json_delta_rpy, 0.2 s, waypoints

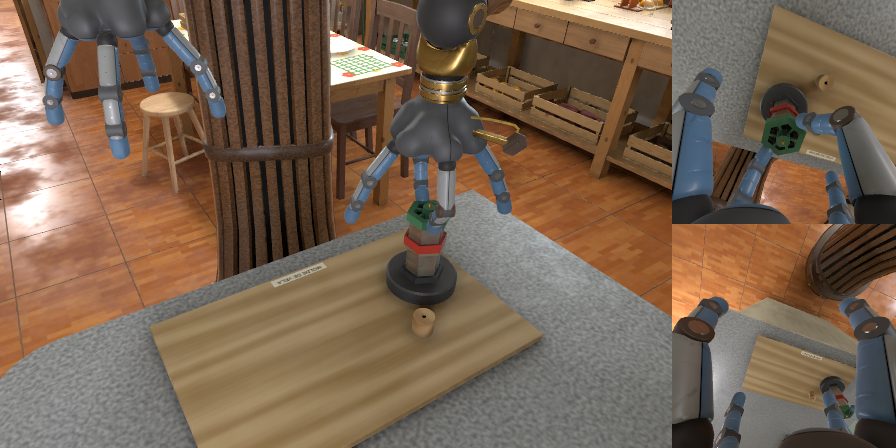R 577 -159 1240, 0 0 -100, 0 100 0, 195, tips 0 -110 179, 109 0 179, 0 109 179, -109 0 179. L 654 251 1092, 0 1 -100, 100 -3 0, 53, tips 0 36 178, 117 0 177, 0 -37 178, -117 0 177. Camera 1278 39 1522, -81 9 -58, 11 99 0

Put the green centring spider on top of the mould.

{"right": {"position": {"x": -0.4, "y": -0.8, "z": 0.0}, "rotation": {"roll": 0.0, "pitch": -0.1, "yaw": 0.0}}, "left": {"position": {"x": -0.8, "y": 0.5, "z": -4.9}, "rotation": {"roll": -0.3, "pitch": 0.1, "yaw": 0.6}, "grip": 0.30, "thumb": {"thumb_x": 0.0, "thumb_y": 3.5, "thumb_z": 0.4}, "index": {"index_x": -0.4, "index_y": 0.0, "index_z": 0.2}, "middle": {"middle_x": 0.0, "middle_y": -3.2, "middle_z": 0.4}, "ring": {"ring_x": 0.4, "ring_y": 0.0, "ring_z": 0.2}}}
